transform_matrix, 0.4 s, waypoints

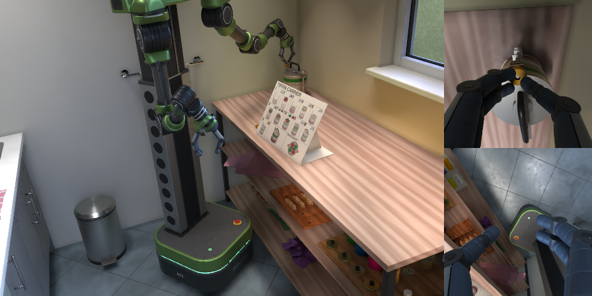R 395 -337 1012, -1 -1 -100, -83 -56 1, 48, tips 0 -33 146, 12 32 146, -12 32 147. L 84 920 994, 0 -1 -100, 67 74 -1, 6, tips 0 12 146, 12 -12 147, -12 -11 147. Base. Camera 1337 -1455 1762, -55 70 -45, 81 57 -9
right matrix: 0.557 -0.830 -0.007 0.395 -0.830 -0.557 -0.007 -0.337 0.002 0.009 -1.000 1.012; gripper: 0.048; thumb: 0.000 -0.033 0.146; index: 0.012 0.032 0.146; middle: -0.012 0.032 0.147
left matrix: -0.743 0.670 0.002 0.084 0.669 0.743 -0.014 0.920 -0.011 -0.009 -1.000 0.994; gripper: 0.006; thumb: 0.000 0.012 0.146; index: 0.012 -0.012 0.147; middle: -0.012 -0.011 0.147
base: 0.000 0.000 0.000

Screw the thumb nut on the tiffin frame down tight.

right matrix: 0.564 -0.826 -0.001 0.395 -0.826 -0.564 -0.006 -0.337 0.004 0.004 -1.000 1.011; gripper: 0.049; thumb: 0.000 -0.034 0.146; index: 0.012 0.032 0.147
left matrix: -0.985 0.175 0.004 0.085 0.175 0.985 -0.005 0.921 -0.005 -0.004 -1.000 0.984; index: 0.012 -0.011 0.147; middle: -0.012 -0.011 0.146
